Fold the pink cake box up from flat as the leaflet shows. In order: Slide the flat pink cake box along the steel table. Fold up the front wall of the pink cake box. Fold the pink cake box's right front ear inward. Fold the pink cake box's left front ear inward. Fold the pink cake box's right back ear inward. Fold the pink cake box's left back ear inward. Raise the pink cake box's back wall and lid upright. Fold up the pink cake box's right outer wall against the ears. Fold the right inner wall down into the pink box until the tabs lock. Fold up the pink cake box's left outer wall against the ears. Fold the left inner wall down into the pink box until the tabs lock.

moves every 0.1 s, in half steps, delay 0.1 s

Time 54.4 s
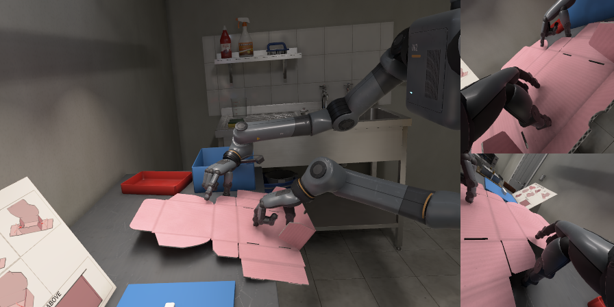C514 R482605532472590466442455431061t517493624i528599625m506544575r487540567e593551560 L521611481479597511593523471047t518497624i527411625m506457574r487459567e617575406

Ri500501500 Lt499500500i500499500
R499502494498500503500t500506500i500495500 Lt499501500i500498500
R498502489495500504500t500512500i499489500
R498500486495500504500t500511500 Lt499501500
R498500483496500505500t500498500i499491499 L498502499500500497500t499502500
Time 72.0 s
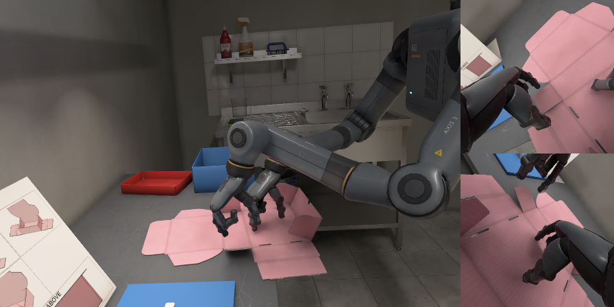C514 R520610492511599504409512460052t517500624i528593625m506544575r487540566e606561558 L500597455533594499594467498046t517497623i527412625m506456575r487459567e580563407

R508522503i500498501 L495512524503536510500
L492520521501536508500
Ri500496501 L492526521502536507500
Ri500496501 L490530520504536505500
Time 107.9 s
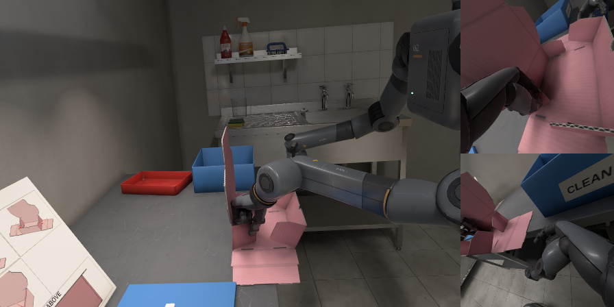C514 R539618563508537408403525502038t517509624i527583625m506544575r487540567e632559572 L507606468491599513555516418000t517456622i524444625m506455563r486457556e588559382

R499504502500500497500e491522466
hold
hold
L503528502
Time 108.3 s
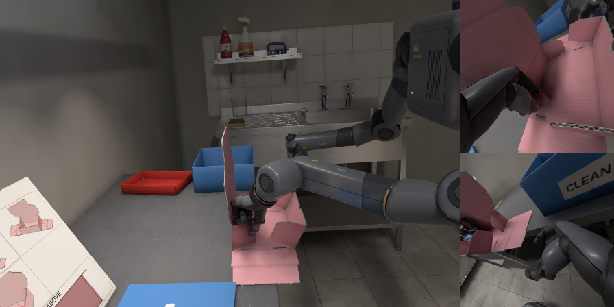C514 R540618564508537408403526502038t517509624i527583625m506544575r487540567e630564564 L507606468491599513555516418000t517456622i524444625m506455563r486457556e588559382

L504532501
R496502495 L504534501
R500502473500504500500 L504536501
R506502449500508500500
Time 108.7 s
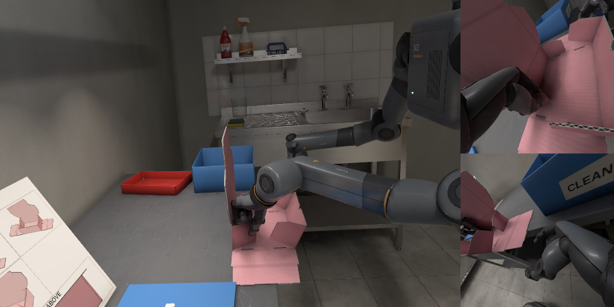C514 R540618562508537408403526502038t517509624i527583625m506544575r487540567e631564564 L507606468491599513555516418000t517456621i524444625m506455563r486457556e588559382

R508500436500510500500 L504534501
R506494439501508498500
R500472463514502498500
R495448486525496496500
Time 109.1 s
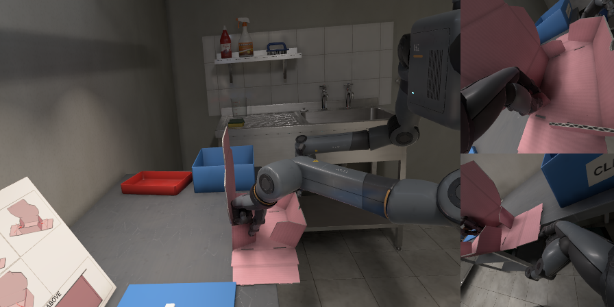C514 R542616549503539408404526508038t517509624i527583625m506544575r487540567e642568558 L507606468491599513555516418000t517456621i524444625m506455563r486457556e588559382

R492438491531494496500
R491436486532492497500
R488438479532492497500
R489442472532492497500
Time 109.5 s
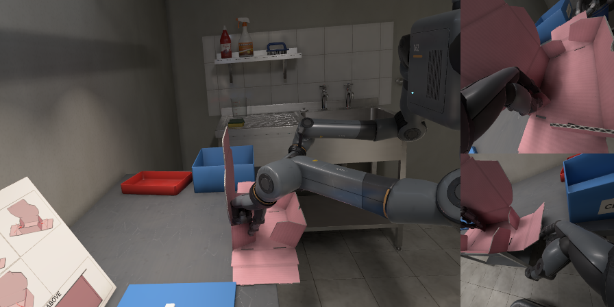C514 R542603546508560420404526510038t517509624i527583625m506544575r487540567e649565561 L507606468491599514555516418000t517455621i524443625m506455563r486457556e588559382

R489448464534490501500
R491454458534490505500
R494466455533492510500
R495474454534494515500
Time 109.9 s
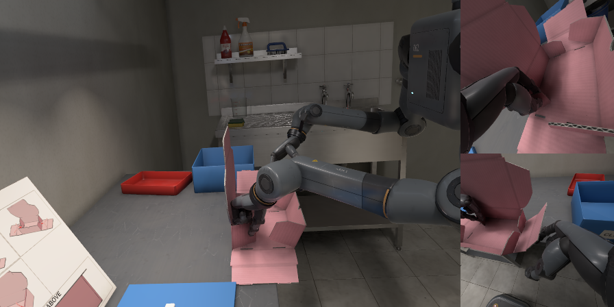C514 R542593539510578439403521511038t517509624i527583625m506544575r487540567e650562565 L507606468491599513555516418000t517455621i524444625m506455563r486457556e588559382

R494482451532496517500
R494488448532496517500
R495494446532498517500
R494498448532498517500
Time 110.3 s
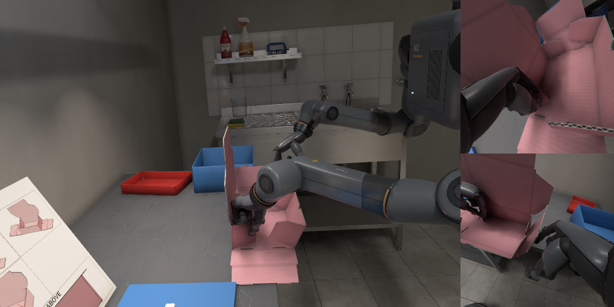C514 R541588529500592461401505512038t517509624i527583625m506544575r487540567e652563564 L507606468491599513555516418000t517455621i524444625m506455563r486457556e588559382

R495504456529500522500i500499500
R497512468525502526500
R499516474521504528500
R500520480519504532500
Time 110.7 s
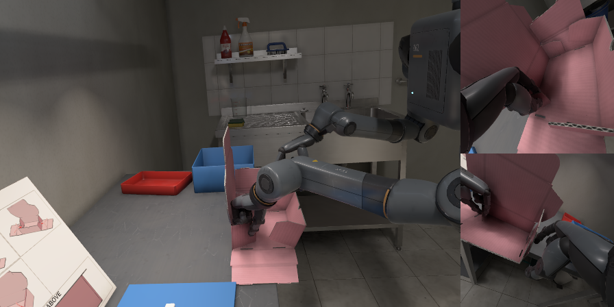C514 R541589521481596480402484513037t517510624i527583625m506544575r487540567e656565557 L507606468491599513555516418000t517455621i524444625m506455563r486457556e588559382

R499524484518504533500
R499526484516506532500i500501501
R498528483517506530500
R495530484517506528500e538500403
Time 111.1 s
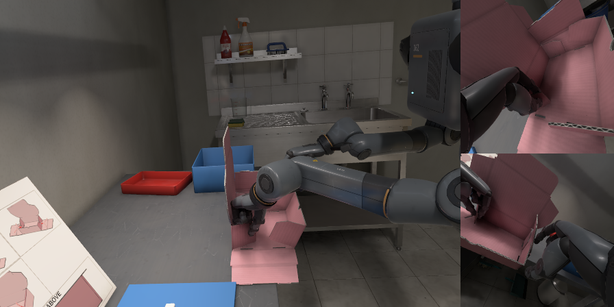C514 R541591518456590494411458514037t517510624i527583625m506544575r487540567e668566543 L507606468491599513555516418000t517455621i524444625m506455563r486457556e588559382

R477528488510504517500e501508448
R456524495502504504500e465518504
R452518501499502494500i500500499
R458516503498500489500t500502500i500501499
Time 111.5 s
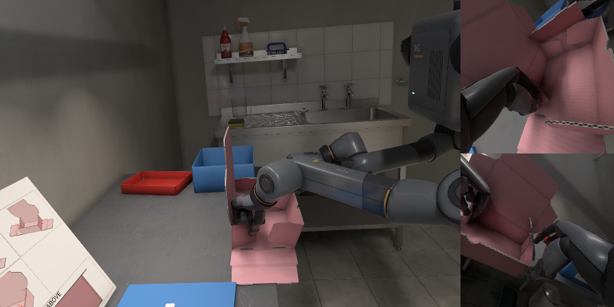C514 R536593516446584501417446515038t517509624i527584626m506544575r487540567e669568531 L507606468491599513555516418000t517455621i524444625m506455563r486457557e588559382

R466514502500500487500t501511499i500492499m500500498r500500498
R473514500501500488500t501519499i499484499m500500497r500500497
R483514500502498491500t501516499i499486499
Rt501510499i499490499m500500497r500500497
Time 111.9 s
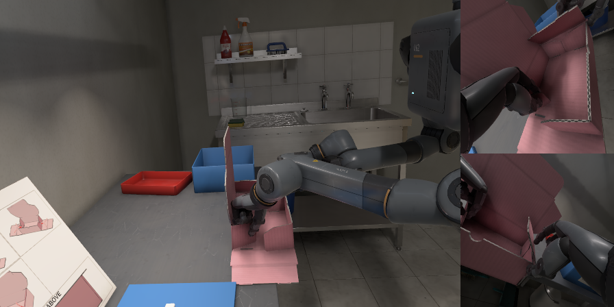C514 R531594516451587501414451516030t516515623i527580625m506544573r487540564e661571535 L507606468491599513555516418000t517455621i524444625m506455563r486457557e588559382

R492516501t501505500i500494500m500500497r500500497
Rm500500497
R492516501499500494500t501503500i500497500m500500497r500500497
R489518502498504489500t501502500i500498500r500501499 L502536501
